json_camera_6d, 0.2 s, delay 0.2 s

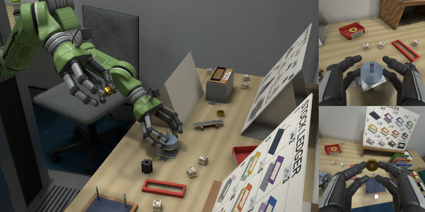R -134 -25 890, 66 74 -15, -44 21 -88, 22, tips 19 -18 147, 18 20 147, -18 15 145, -18 -15 145. L 31 95 1174, 61 77 -20, -69 39 -61, 47, tips 18 32 146, 18 -32 147, -18 -33 147, -18 33 147. Base. Camera 741, -3 -86 -51
{"right": {"position": [-0.134, -0.025, 0.890], "rotation": [0.614, -0.641, -0.460, -0.437, 0.209, -0.875], "gripper": 0.022, "thumb": [0.019, -0.018, 0.147], "index": [0.018, 0.020, 0.147], "middle": [-0.018, 0.015, 0.145], "ring": [-0.018, -0.015, 0.145]}, "left": {"position": [0.031, 0.095, 1.174], "rotation": [0.394, -0.509, -0.765, -0.688, 0.389, -0.613], "gripper": 0.047, "thumb": [0.018, 0.032, 0.146], "index": [0.018, -0.032, 0.147], "middle": [-0.018, -0.033, 0.147], "ring": [-0.018, 0.033, 0.147]}, "base": [0.000, 0.000, 0.000]}

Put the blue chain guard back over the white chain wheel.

{"right": {"position": [-0.133, -0.026, 0.890], "rotation": [0.613, -0.642, -0.460, -0.437, 0.209, -0.875], "gripper": 0.008, "thumb": [0.019, -0.016, 0.146], "index": [0.018, 0.017, 0.146], "middle": [-0.018, 0.017, 0.146], "ring": [-0.018, -0.017, 0.146]}, "left": {"position": [0.031, 0.095, 1.174], "rotation": [0.394, -0.509, -0.766, -0.688, 0.389, -0.612], "gripper": 0.061, "thumb": [0.018, 0.040, 0.146], "index": [0.018, -0.041, 0.147], "middle": [-0.018, -0.029, 0.145], "ring": [-0.018, 0.029, 0.145]}, "base": [0.000, 0.000, 0.000]}
